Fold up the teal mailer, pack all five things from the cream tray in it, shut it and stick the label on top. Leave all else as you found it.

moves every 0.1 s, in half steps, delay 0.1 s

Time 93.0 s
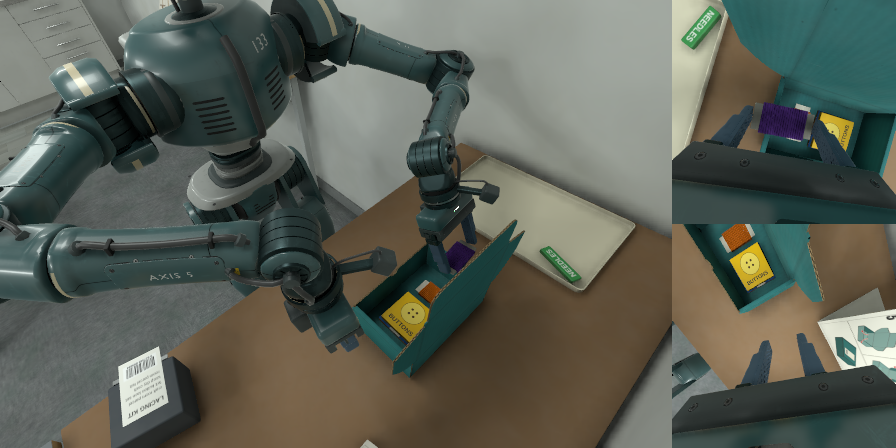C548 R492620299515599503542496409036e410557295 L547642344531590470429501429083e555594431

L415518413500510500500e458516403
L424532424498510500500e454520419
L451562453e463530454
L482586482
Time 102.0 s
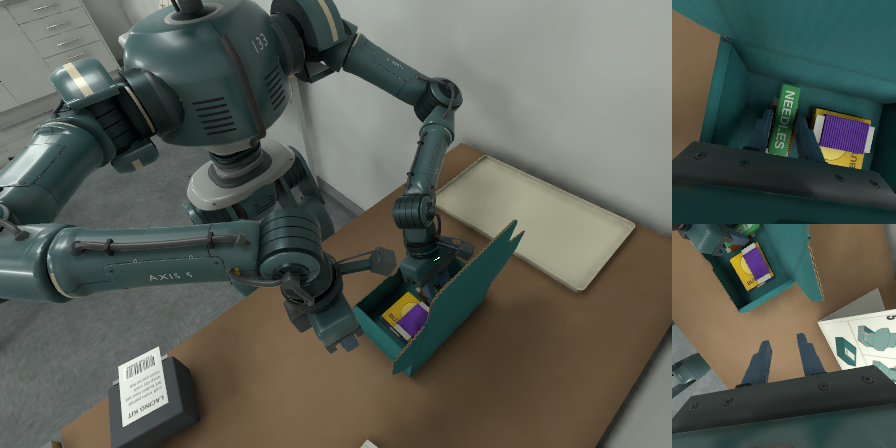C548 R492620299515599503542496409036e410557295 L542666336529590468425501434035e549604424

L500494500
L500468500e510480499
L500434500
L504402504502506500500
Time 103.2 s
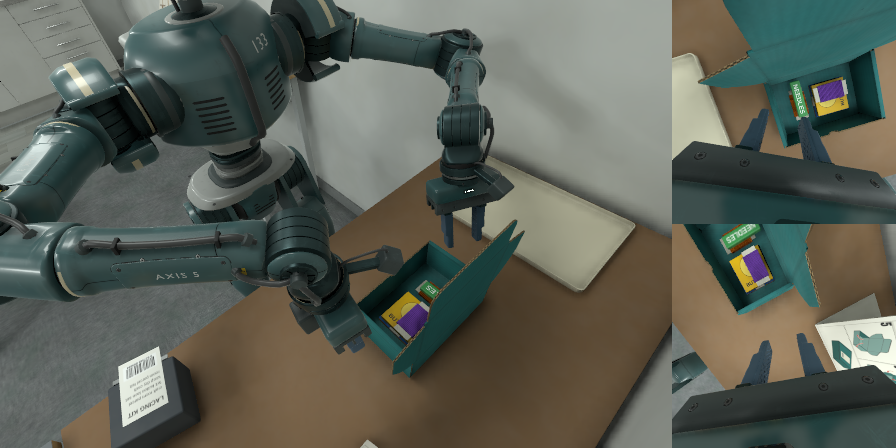C548 R495619297515599503546495411036e412557295 L550628347510596473401506485042e559583435

R535490490498484500500 L535452530516562500500
R533492489500484502500 L539460516512562499500
R531492489500486502500 L544468501508564497494
R525492491498488500500 L550478479504564496500
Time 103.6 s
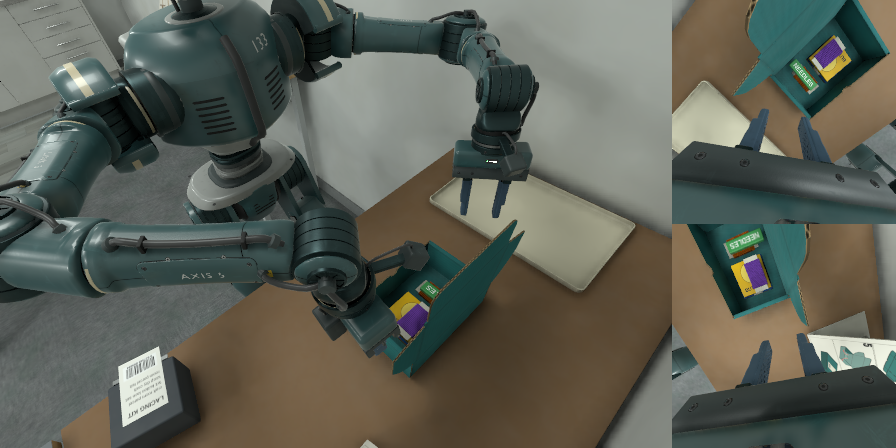C548 R502617295514599504556495417036e420557297 L557617353499599483405504531042e560576436

R521494492498490500500 L552486465500564496500
R515496494498494500500 L546492461498554496500
R513496495500496500500 L538496464496542496500
R506496497 L522500478498524496500
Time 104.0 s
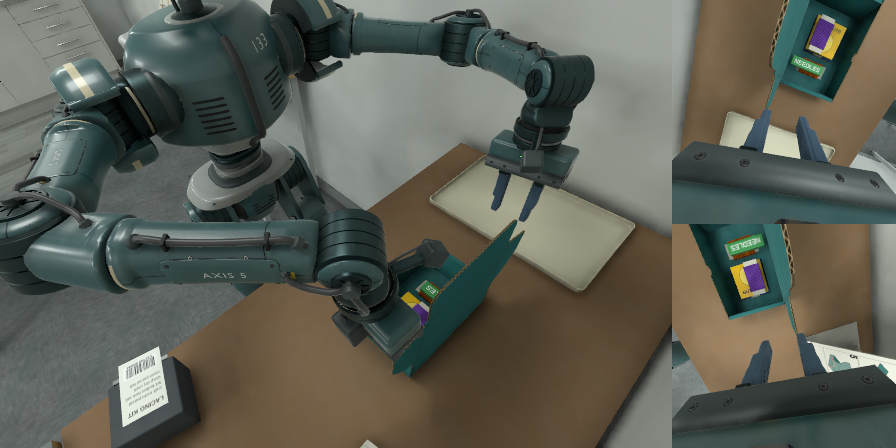C548 R507616294514599504562495421036e425558299 L567614347493599487428504569036e559573427

R502498500500498500500
hold
hold
R510530497504500502495 L503530494504498502495
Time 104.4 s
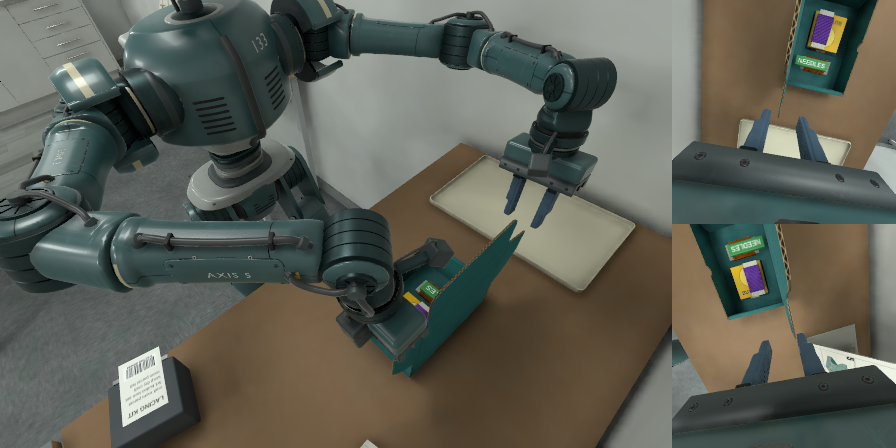C548 R507615293513599504563495422036e426558299 L570614344493599487436506576036e558573424

R521558494508498505492 L505558488507498507492
R521568494507496507500 L505566487507498507500
R517552494505498507472e536526518 L503552490506498505472e492510477
R508528499 L500530496504500502500e494506485
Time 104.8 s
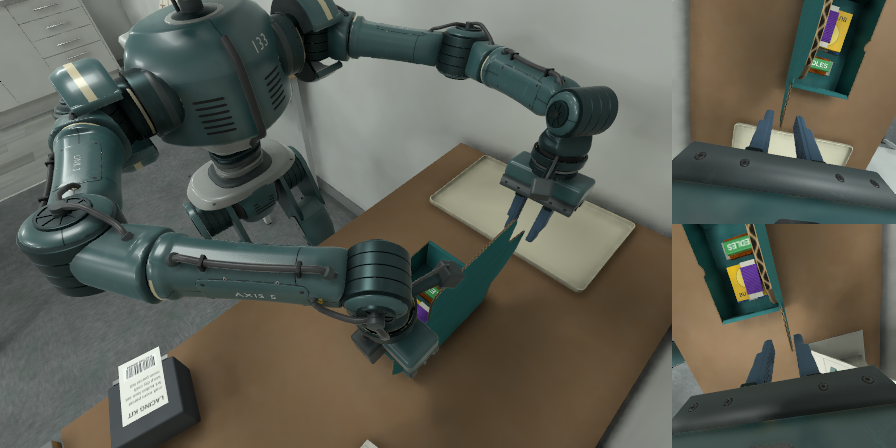C548 R511625292510599509564500423028e432564301 L571623342490599491435500576028e556577420

R504508500 Le499500494
hold
hold
hold
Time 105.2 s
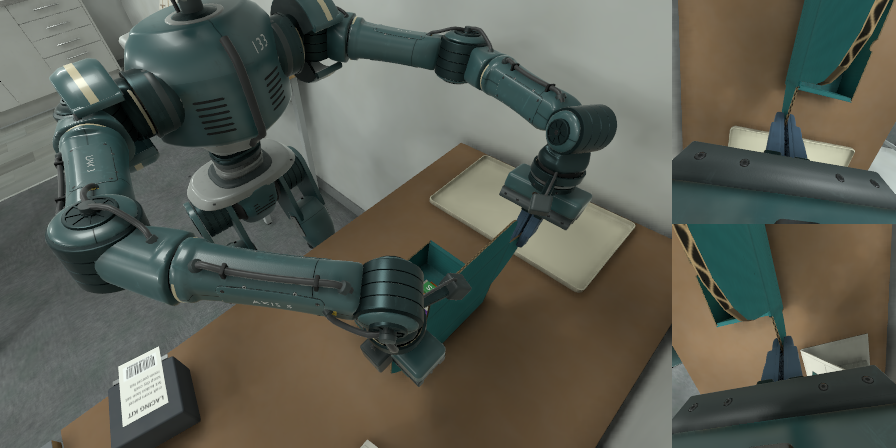C548 R512628292509599510564502423003e435565303 L571627342489599493435498576002e556577418

R500502500500502500500 L498498500500496500500
R496502504500518500500 L494498503500482500500
R493500511500534500500 L489500507500466500500
R490500515500546502500 L485500510500454500500
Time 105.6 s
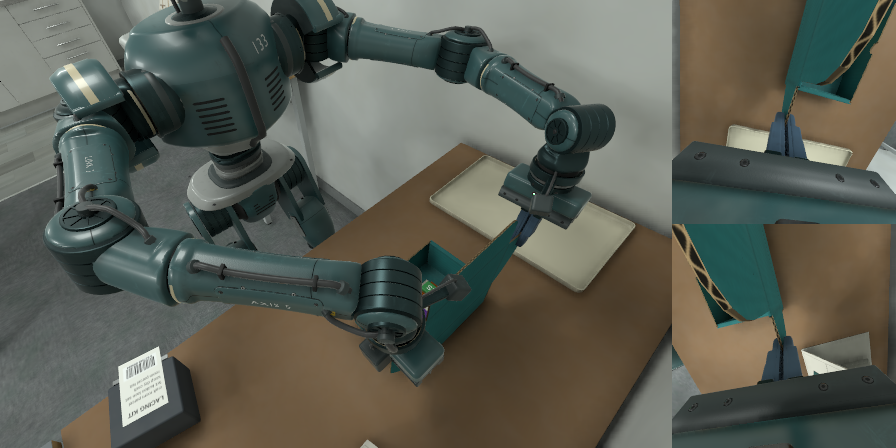C548 R511628293510599509557502418002e432565302 L570627342490599492428498570002e556577420

R490500517500550502500e483486492 L483500512500450500500
R492500517500552500500e487486493 L481498510500448500500
R494500517500552502500e490486497 L481500508500448500500
R496500518500552502500e496486500 L481500508502448500500
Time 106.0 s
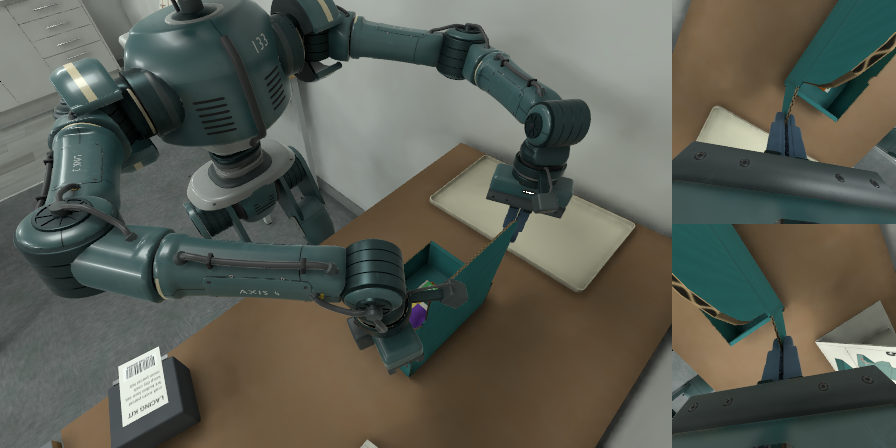C548 R510628296512599505528501404002e430563300 L567627345494599489410499543002e558578425

R496500518500552502500e498488500 L481500506502448502500
R498500518500552502500e504490502 L481498504502448500500
R498500518500552502500e504484504 L481500504500448500500
R500500518500552502500 L482500502500448500500
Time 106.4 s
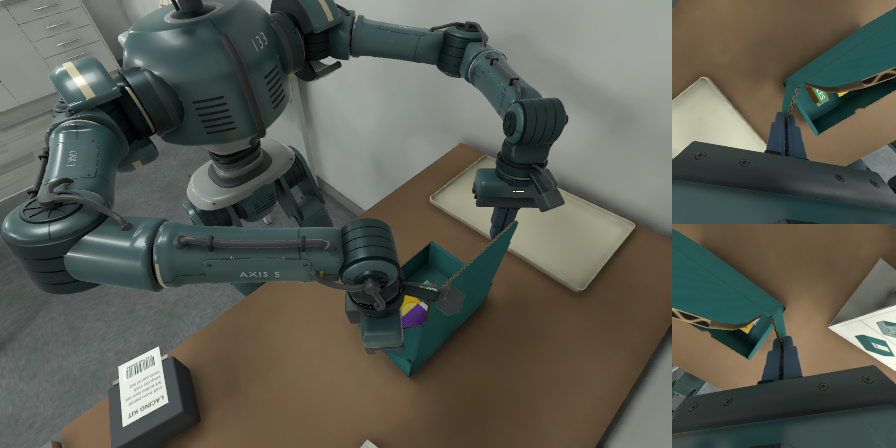C548 R509628300512599500491501400002e429560300 L563627346499599488400500507002e558578427

R502500516500552502500 L482498500502448500500
R504502517500554500500 L482500496500446500500
R504502517498554500500 L482500496500446500500
R506502515496554500500 L482502496498446500500
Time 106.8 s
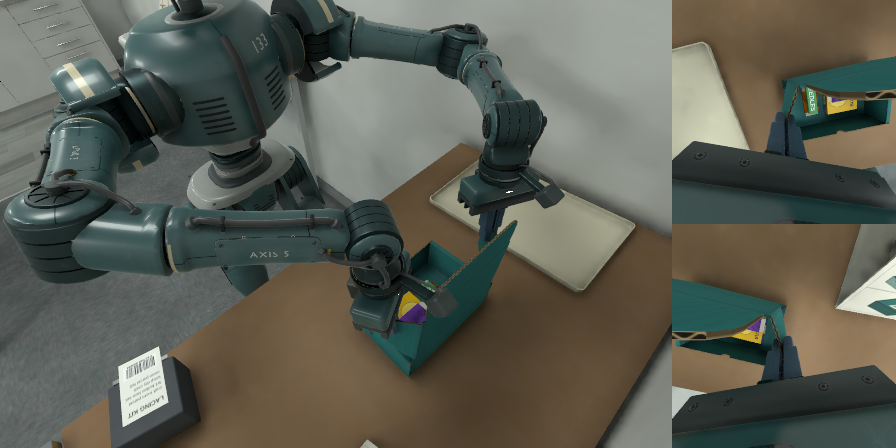C548 R510628304511599495455501411002e431558302 L558627345504599488405500469002e558579427

R506504515494552495500 L480502498496446498500
R500508518489548489500e505480507 L478506502489450493500
R494512521484542482500 L477512508481458488500
R485520525474530475500 L478522518472472481500
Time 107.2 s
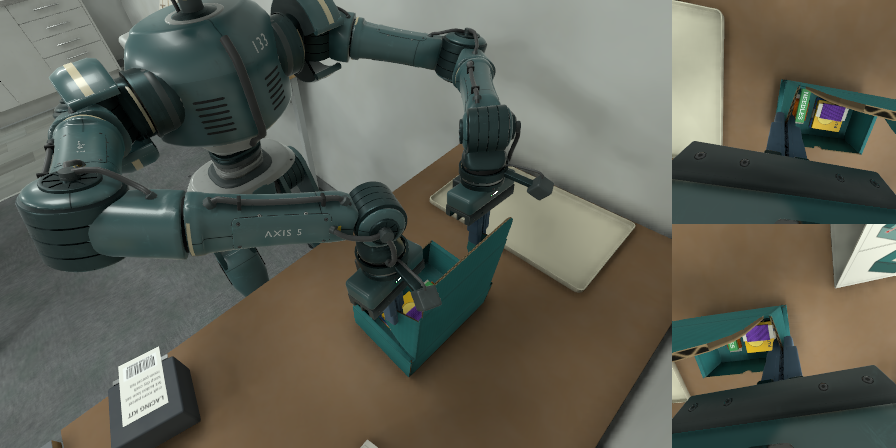C548 R512629309513598484423500436002e434554304 L553628344515598484425501434002e558582428

R479528524465516470500 L479528526467484474500
R474534521461506468500 L479534530463492470500e503522565
R474536519461502468500 L483536530463498468500
R474540515461500468500 L487538527465502466500
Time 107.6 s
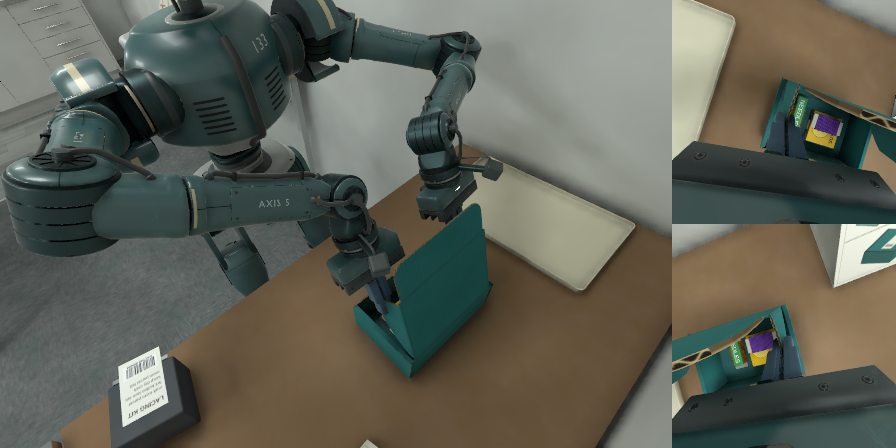C548 R509633314529588462418502442002e433551304 L548632348533587465431497428002e559586437

R478540514461498470500 L489540525467502466500
R483536510467498474500e527558509 L492536521471502471500
R487528509474498479500e514560501 L496528518478502480500
R490516503485500488500e506544501 L499516510489500489500
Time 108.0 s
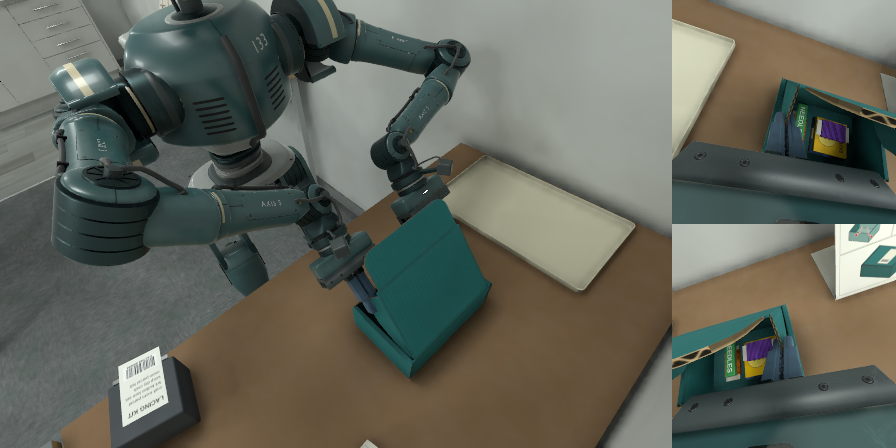C548 R505641318547566442421503439002e439559306 L545640352551565444428497431002e556594447

Re498520498
R498502496 L504502502500498500500
L506502503
hold
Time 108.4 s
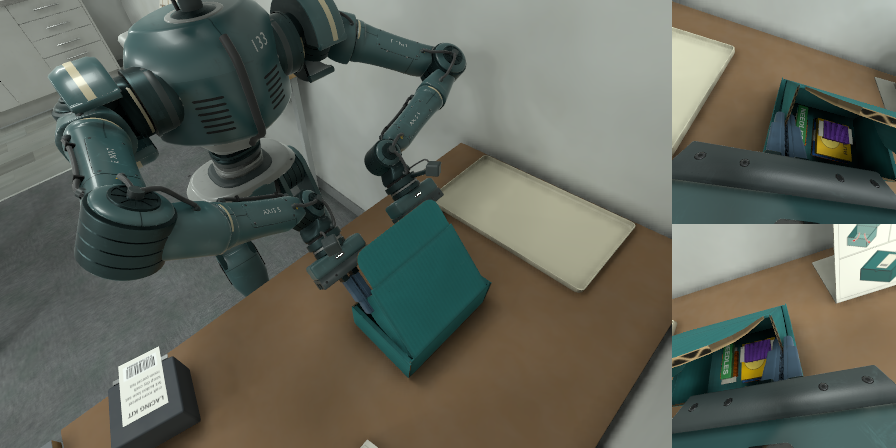C548 R504643319550560438421502438002e439564306 L545642353554559440427497432002e556596449

L506500503500498500518
hold
hold
L500502500
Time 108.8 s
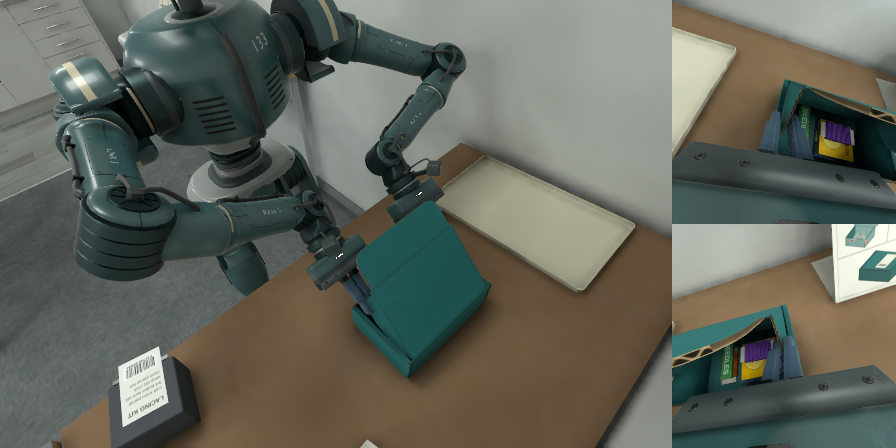C548 R504643318550560438421503439002e439564306 L545642354554559440427497431017e556596449

L498498502
L482480518
L473462541502504498513
L506456561511518489500
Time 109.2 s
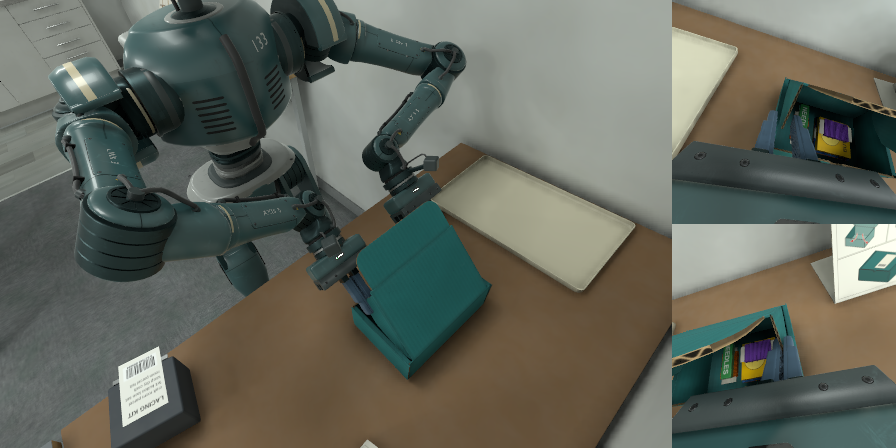C548 R504643318550560438421502439002e439565306 L542638358554559440427498432020e556594452

L545454567520532480522
L552454542528542481500
L539452508536548484513
L528450483538550486500
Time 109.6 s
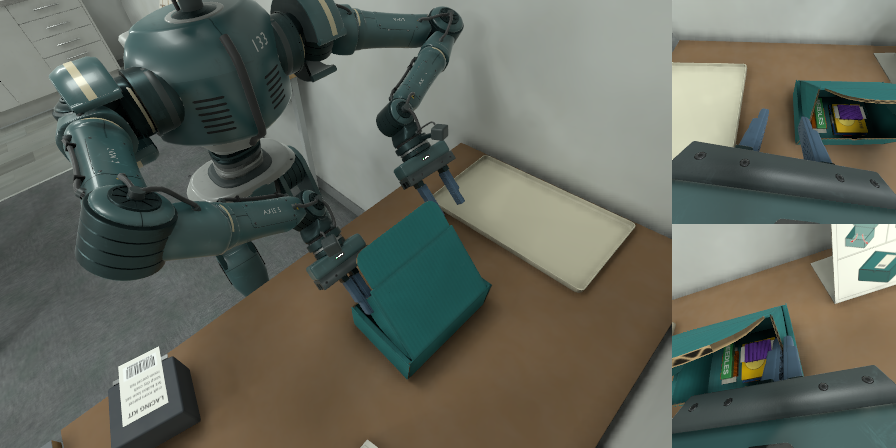C548 R504643318550560438421502439002e439565306 L550629367546564438414517453047e556583467

L521448474539550488509
L517448472539548490500
L511448469539550490508e517458458
L501454468539550490500
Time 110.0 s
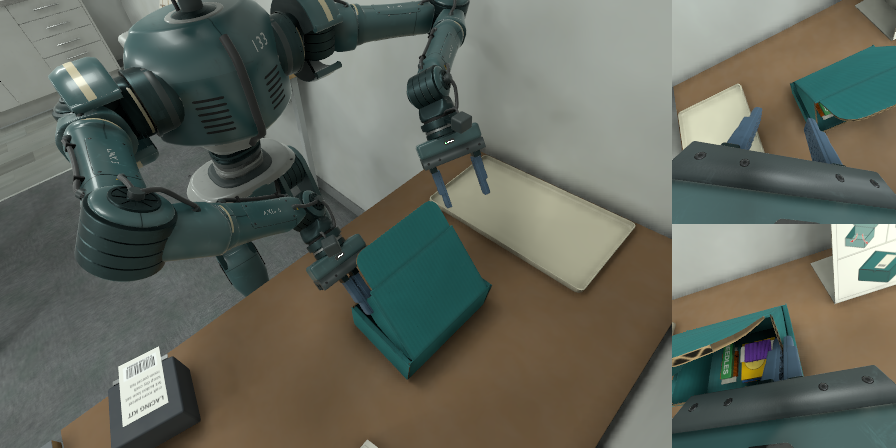C548 R504643318550560438421502439002e439565306 L554618362531578445406533494064e558573465

L488460463539550490505
L465472454539550490500
L445482446539550488507
L430488438539550488500
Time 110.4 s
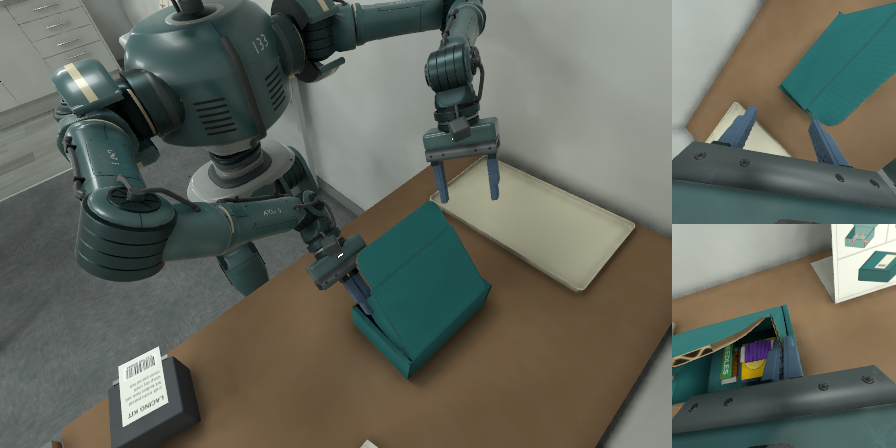C548 R504643318550560438421502439002e439565306 L549611353519590461414535538077e561566449

L421492433537548490500e480470363
L413498426529536493500e466474364
L410506424519524494500e457484375
L421520433508512497500e458500401
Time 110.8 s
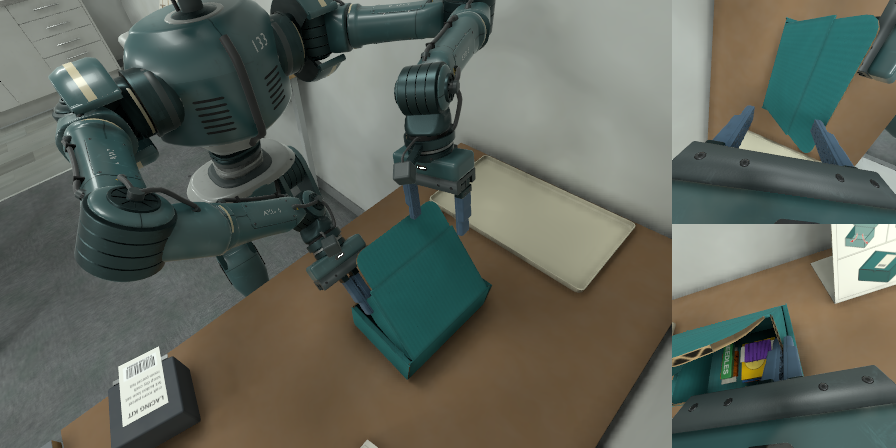C548 R504643318550560438421502439002e439565306 L532609338516597480433526570080e557560421

L441526449
L471520475
hold
hold
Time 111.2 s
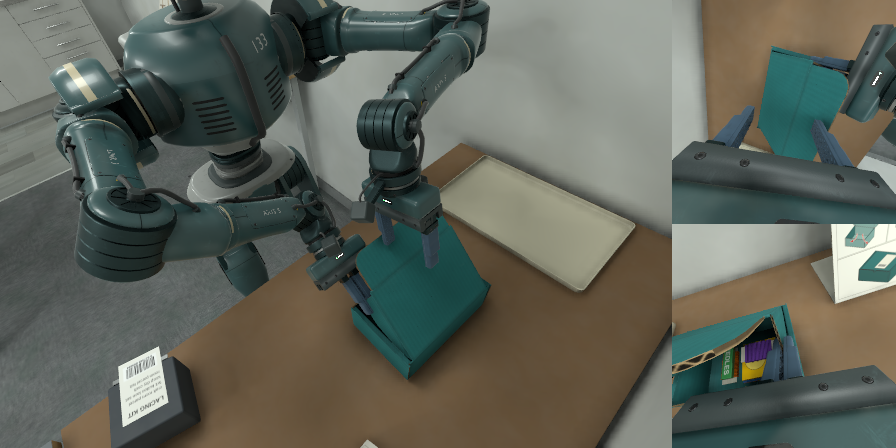C548 R504643318550560438421502439002e439565306 L521613330517597482436525573080e550560405

L500500500500500500500
hold
hold
L500500498500502500500
R500500500500500498518 L498500496
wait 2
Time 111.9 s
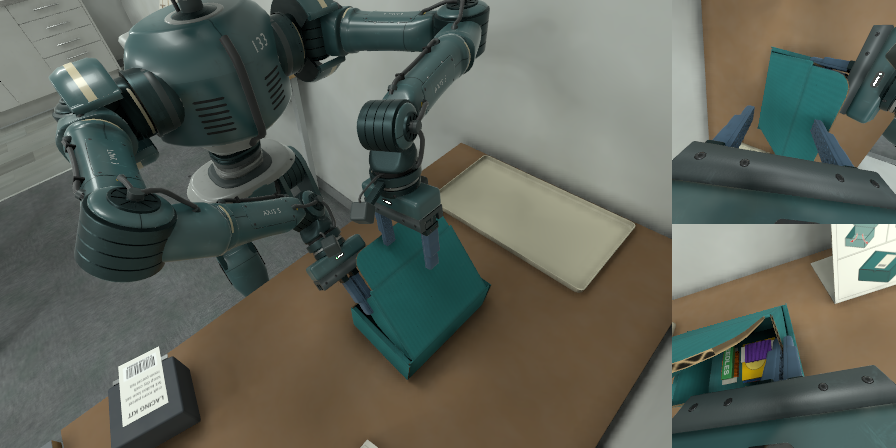C548 R504643318550560438421503439006e439565306 L521613329517597482437525573080e550560405

hold
R498498504
R480480520
R462468534498496500492e496476498
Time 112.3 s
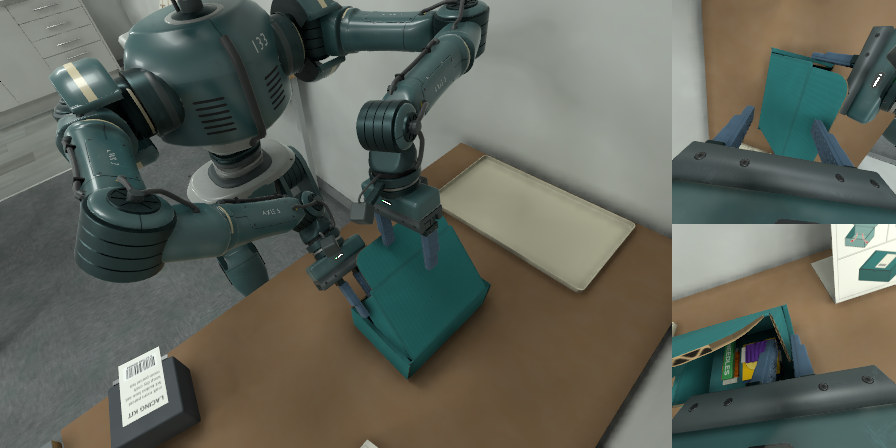C548 R504643318550560438421503439020e439565306 L521613329517597482437525573080e549560404

R457486526494474495500e464496478
R463516510491450489491e420528453
R468532501491438487500e383552445 Le500502500
R478532502492434485495e370552454
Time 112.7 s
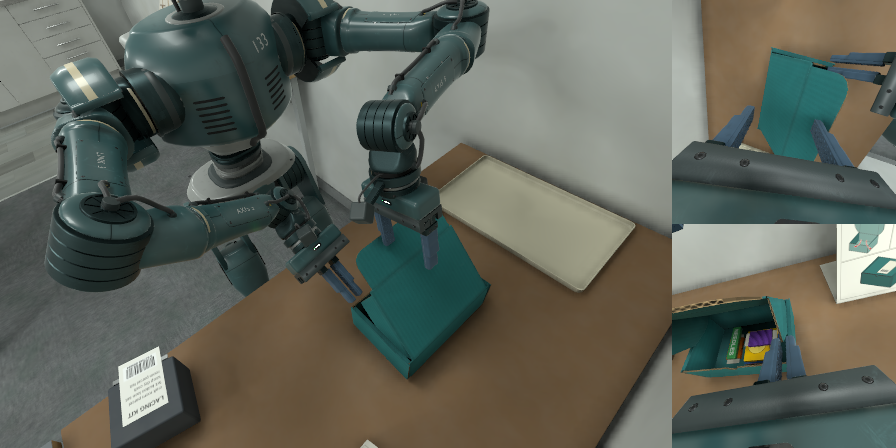C548 R496641323563556446434503425005e431565301 L521613329517597482437525573080e549561404

R495534508490434485500e379552469
R513532507489436487500e395552485
R530526503491450491500e436540495
R538520498494468495500e474536503 L500502500
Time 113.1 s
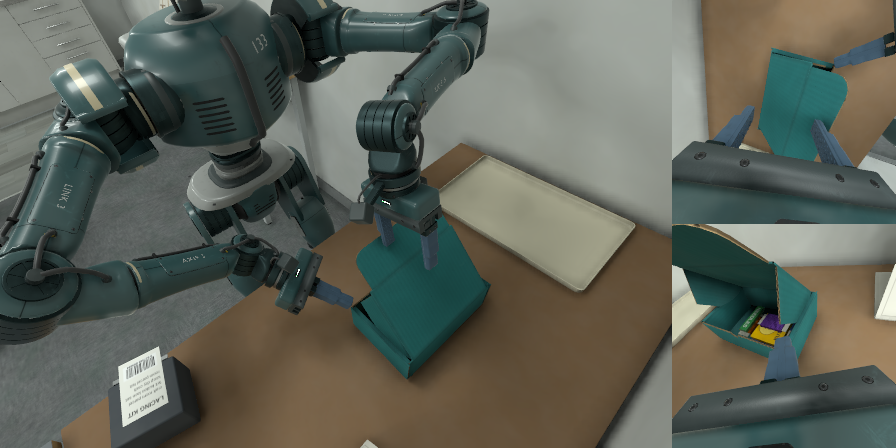C548 R494647324587545479475502403000e406576294 L521613329517597481437525573080e550561405

R534520498498484498500e495532506
R520520498e501528506
R508516499
hold
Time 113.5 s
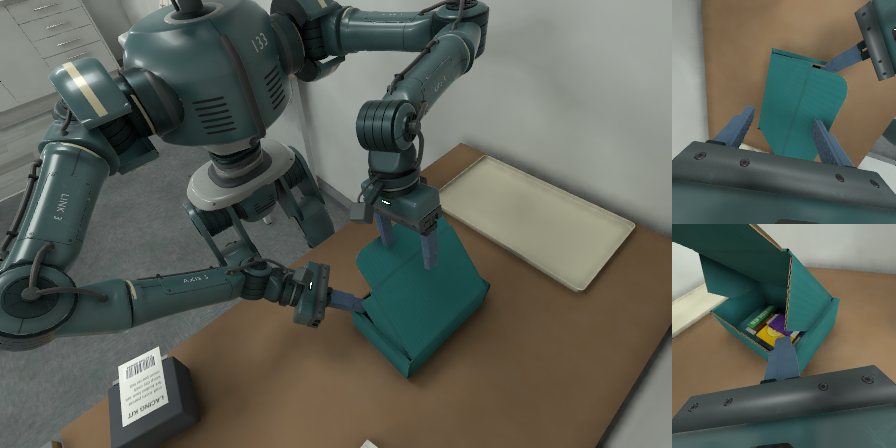C548 R501651324590542491490499400000e403583295 L521613329517597481437525573080e549561404

hold
L491518511500502500500
Re496510502 L479536524
R502510496 L477548528
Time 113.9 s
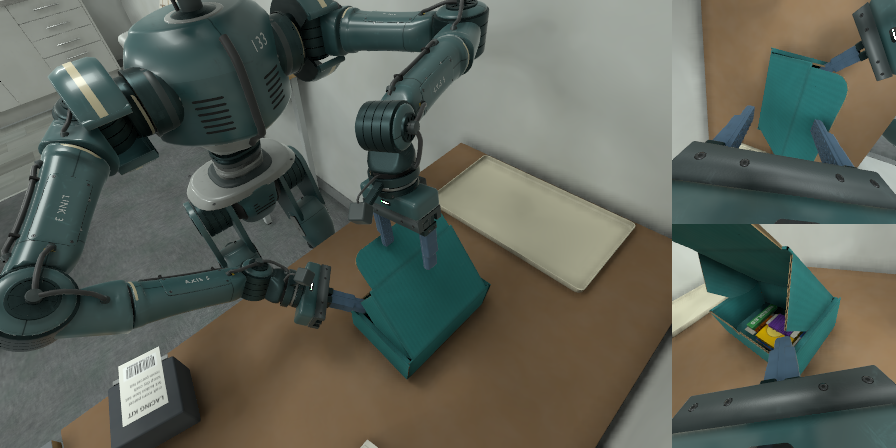C548 R501651324590542491490499400000e402583295 L520614330517597481437525574080e550561405

L482550522
L488554517
L493560511502500500490
R502508496 L502560500500500500500e500524500
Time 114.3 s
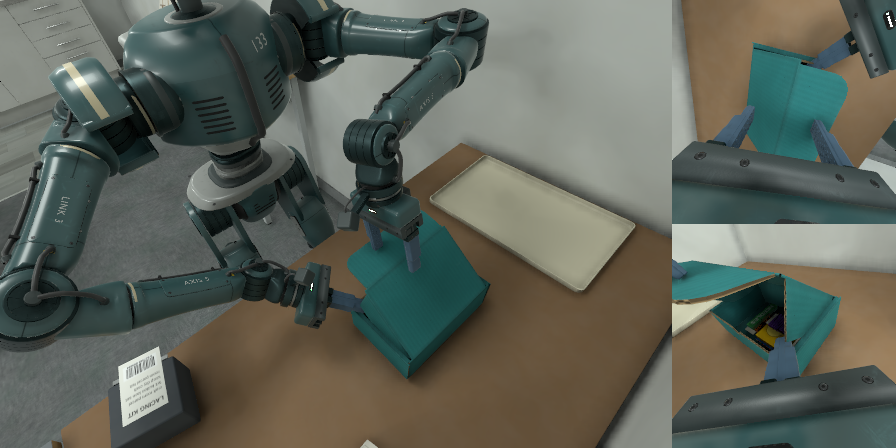C548 R501651324590542491491499400000e402584295 L516626335517597481437526573079e551568406

L509558491498500498476e498520498
L516542482491500491500
L520524478483500486481
L518510480480500482500
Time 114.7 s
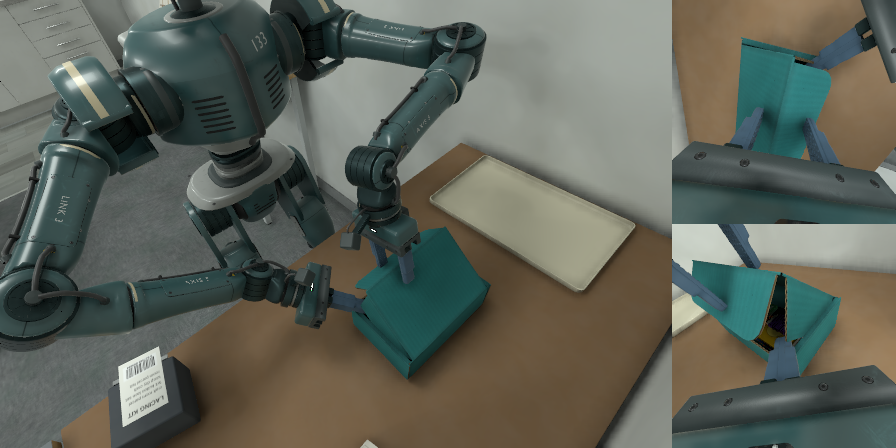C548 R501651324590542491491499400000e402584295 L517635333519596478438529573055e550571406

L516506484478500482490
L516504486478500482490
L515500488478500482490
L513498489480498482490
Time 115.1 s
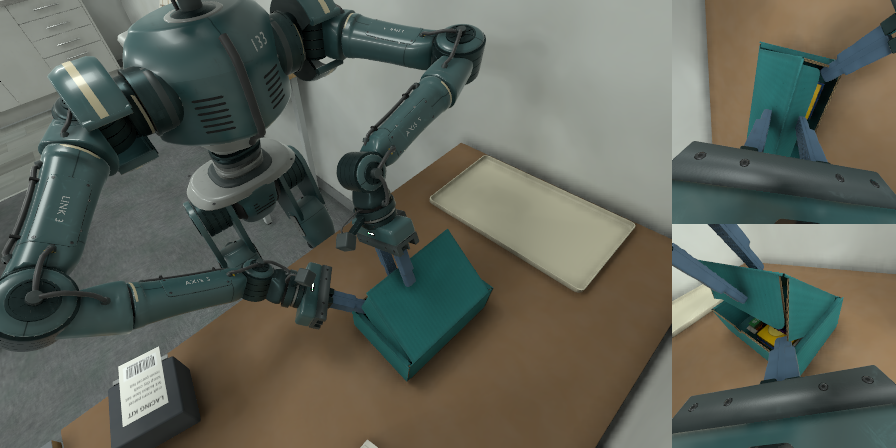C548 R501651324590542491490499400000e402584295 L520635330531588463443548567034e551572406

R496506500 L511496491482498484490
R480494502 L507498495489498489490
R457480504e446498496
R433474503 L504502500498498498497e502494500
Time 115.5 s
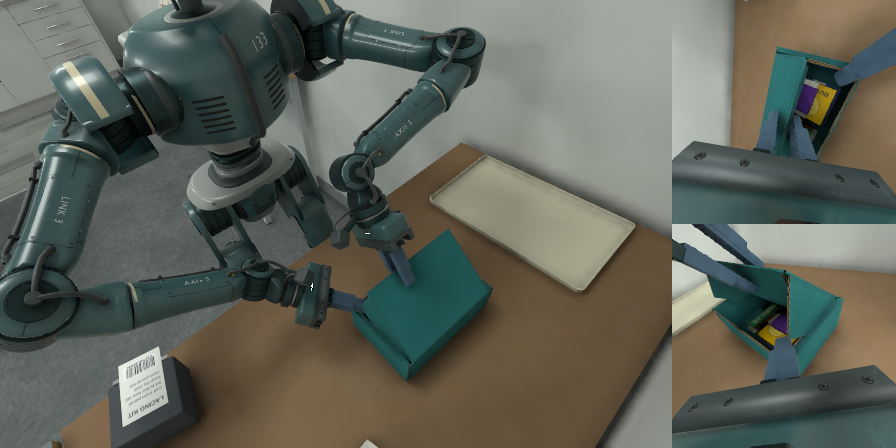C548 R500651325590542491491499400000e401584295 L521634329540579453449562560017e550573406

R427476506 L504504500500500500509e500496500
R441482506e429496507 L497518510500500500500e498508502
R459490504e441506510 L488530519500500500516
R480496502e467510509 L481540524504498502500
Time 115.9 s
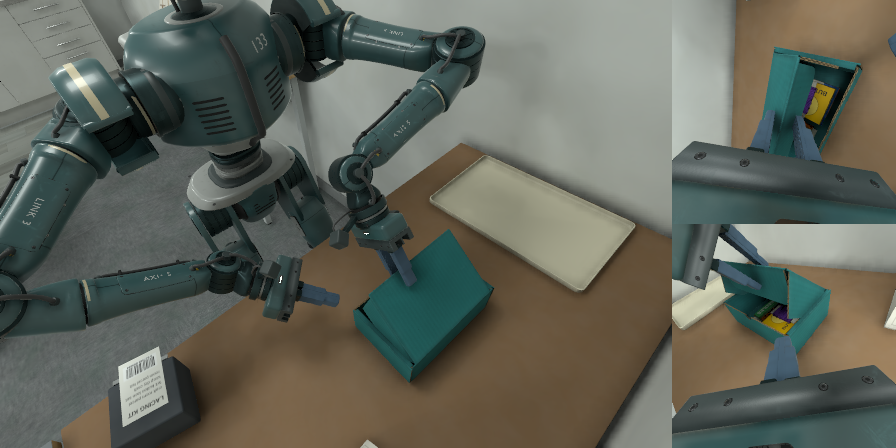C548 R486646326590543491490499401000e385583295 L521635329541578452450563559027e551573406

R494498499e490502503 L484538520509498507512
L484536520522500518500
L486528519531500527508
L484530520543500535500
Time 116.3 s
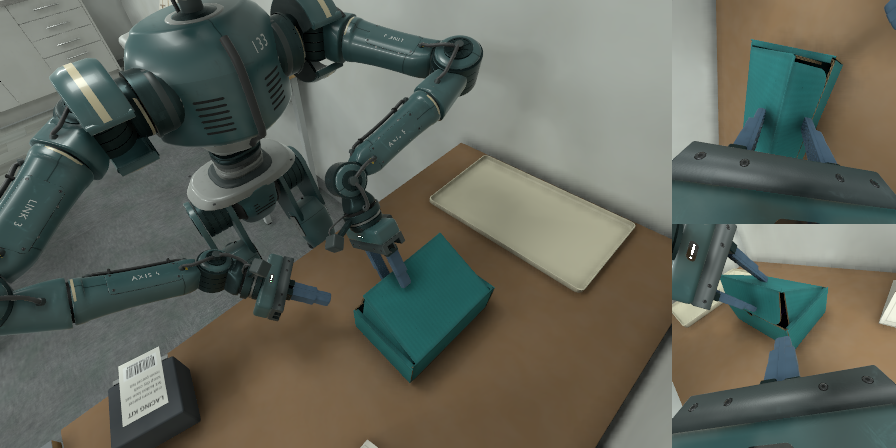C548 R483645326590543491490499400000e380583296 L517642334537583458446556563051e550576406

L486536519548500539503
L484550520550500541500
L484564522550500541500
L502504496500500500500
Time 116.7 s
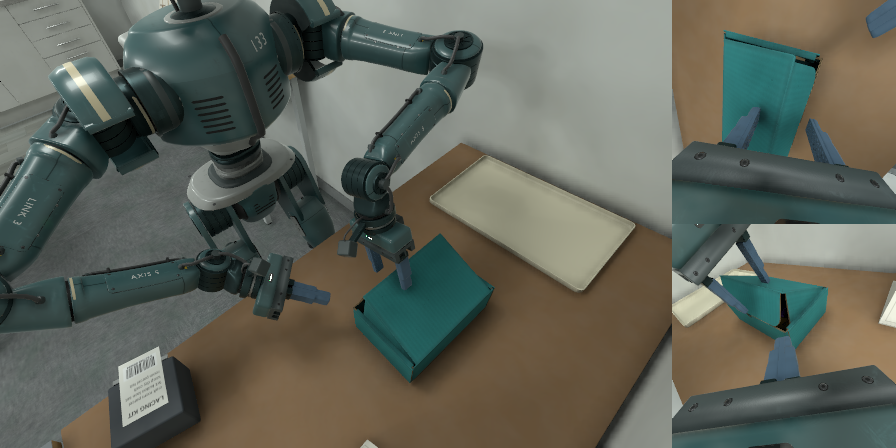C548 R483645326590543491490499401000e380583296 L516641335517597481437526573065e550574405

L502506496494500495500
L502504496504500504503
hold
hold
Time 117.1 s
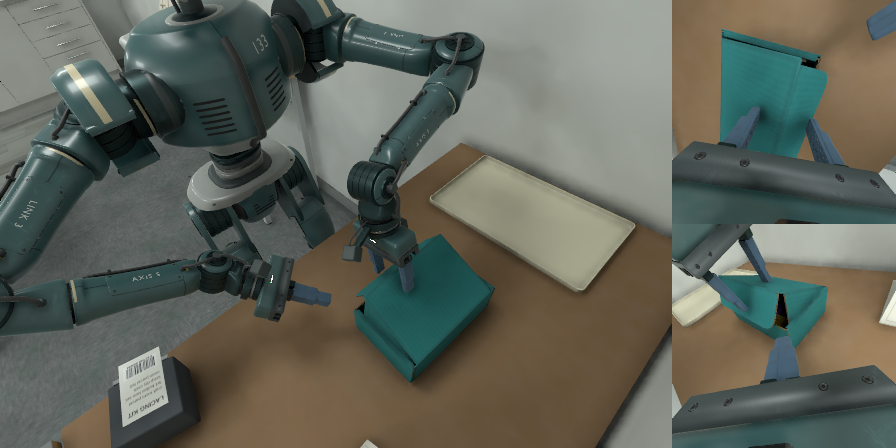C548 R483646326590543491490499401000e380583296 L516641335516597483436524573065e550574405

hold
hold
L500498498500500500497
L507492493496502500500
